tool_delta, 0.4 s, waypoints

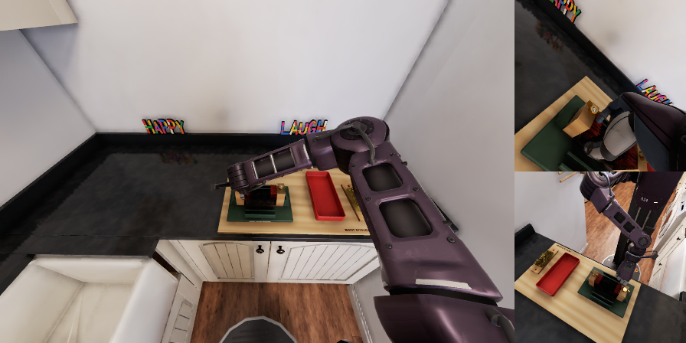R -51 487 398, 0 100 0, 2 0 100, 22, tips 12 13 104, 14 59 105, 5 37 63, -8 34 56, -18 33 50. Camera 626, 0 70 72, 100 0 0

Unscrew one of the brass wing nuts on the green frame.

R516523501500500500502t500500500i498505500m500500500r500500499l500500499
